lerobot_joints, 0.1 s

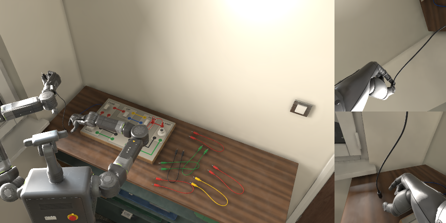R joints 99 30 -91 97 75 -36 61, 558 61 885, -14 55 -82, 91 39 11, 23, tips 15 21 125, 15 73 125, 6 44 74, -10 40 66, -21 39 59. L joints 151 23 -103 98 51 -79 0, 588 117 1268, 70 71 -8, -71 70 0, 1, tips 13 -34 125, 16 -57 126, 7 -45 64, -10 -42 57, -22 -41 52. Torso joints 168. Base. Camera -694 -438 2364, 68 -5 -74, -6 -100 2
{"right_j1.pos": 99.5, "right_j2.pos": 30.1, "right_j3.pos": -90.5, "right_j4.pos": 97.3, "right_j5.pos": 74.7, "right_j6.pos": -36.3, "right_j7.pos": 61.3, "right_grip.pos": 24, "right_thumb_x.pos": 14.6, "right_thumb_y.pos": 20.8, "right_thumb_z.pos": 124.5, "right_index_x.pos": 15.1, "right_index_y.pos": 73.0, "right_index_z.pos": 125.3, "right_middle_x.pos": 6.4, "right_middle_y.pos": 43.8, "right_middle_z.pos": 74.1, "right_ring_x.pos": -9.6, "right_ring_y.pos": 40.3, "right_ring_z.pos": 66.2, "right_little_x.pos": -21.0, "right_little_y.pos": 39.0, "right_little_z.pos": 59.5, "left_j1.pos": 151.2, "left_j2.pos": 23.0, "left_j3.pos": -103.4, "left_j4.pos": 98.3, "left_j5.pos": 50.7, "left_j6.pos": -79.2, "left_j7.pos": -0.4, "left_grip.pos": 2, "left_thumb_x.pos": 12.5, "left_thumb_y.pos": -34.4, "left_thumb_z.pos": 124.8, "left_index_x.pos": 15.8, "left_index_y.pos": -56.9, "left_index_z.pos": 126.1, "left_middle_x.pos": 6.8, "left_middle_y.pos": -44.8, "left_middle_z.pos": 64.3, "left_ring_x.pos": -10.0, "left_ring_y.pos": -42.2, "left_ring_z.pos": 57.3, "left_little_x.pos": -22.1, "left_little_y.pos": -41.0, "left_little_z.pos": 51.9, "t1.pos": 168.3, "forward.pos": 0.0, "left.pos": 0.0, "turn_left.pos": 0.0}

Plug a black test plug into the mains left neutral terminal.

{"right_j1.pos": 99.5, "right_j2.pos": 30.1, "right_j3.pos": -90.5, "right_j4.pos": 97.3, "right_j5.pos": 74.6, "right_j6.pos": -36.2, "right_j7.pos": 61.3, "right_grip.pos": 24, "right_thumb_x.pos": 14.8, "right_thumb_y.pos": 20.5, "right_thumb_z.pos": 124.5, "right_index_x.pos": 15.0, "right_index_y.pos": 72.4, "right_index_z.pos": 125.3, "right_middle_x.pos": 6.4, "right_middle_y.pos": 43.7, "right_middle_z.pos": 74.1, "right_ring_x.pos": -9.6, "right_ring_y.pos": 40.3, "right_ring_z.pos": 66.2, "right_little_x.pos": -20.8, "right_little_y.pos": 39.0, "right_little_z.pos": 59.6, "left_j1.pos": 151.2, "left_j2.pos": 23.0, "left_j3.pos": -103.4, "left_j4.pos": 98.3, "left_j5.pos": 50.7, "left_j6.pos": -79.2, "left_j7.pos": -0.4, "left_grip.pos": 0, "left_thumb_x.pos": 14.6, "left_thumb_y.pos": -43.7, "left_thumb_z.pos": 121.9, "left_index_x.pos": 17.3, "left_index_y.pos": -47.3, "left_index_z.pos": 123.2, "left_middle_x.pos": 6.8, "left_middle_y.pos": -44.8, "left_middle_z.pos": 64.5, "left_ring_x.pos": -10.0, "left_ring_y.pos": -42.2, "left_ring_z.pos": 57.2, "left_little_x.pos": -21.8, "left_little_y.pos": -41.0, "left_little_z.pos": 52.0, "t1.pos": 168.3, "forward.pos": 0.0, "left.pos": 0.0, "turn_left.pos": 0.0}
